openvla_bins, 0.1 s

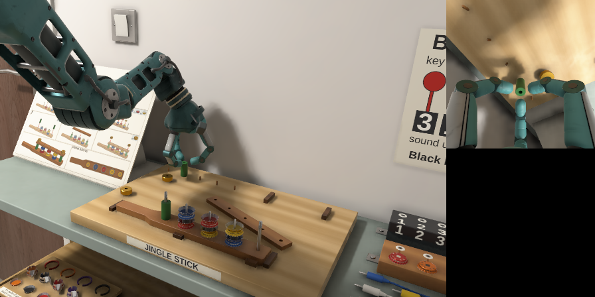R -97 40 963, -5 94 33, -100 -6 1, 28, tips 0 -23 136, 19 11 136, -20 11 136. Base. Camera 414, 5 -94 -33

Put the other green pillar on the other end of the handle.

128 130 129 128 128 128 49 128 128 128 128 128 128 128 128 128 128 128 128
